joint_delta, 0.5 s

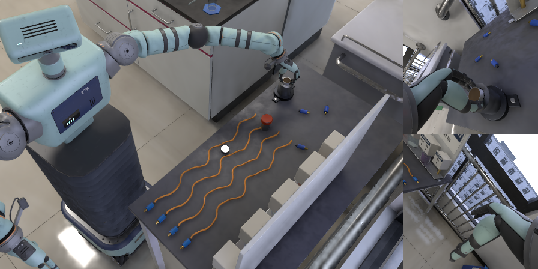R joints 37 133 -34 130 112 -41 46, 394 -385 1080, 0 0 -100, 100 0 0, 81, tips 13 -10 103, 18 89 104, 3 90 105. L joints 35 73 -18 43 91 -58 12, 503 712 888, 0 0 -100, -89 -46 0, 31, tips 13 -17 105, 20 -60 105, 5 -60 105. Torso joints 241. Base. Camera 866 -354 2042, -34 45 -83, 79 61 0

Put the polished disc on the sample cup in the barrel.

L500500500500500500500510t500504500i500495500m500495500 B500500500
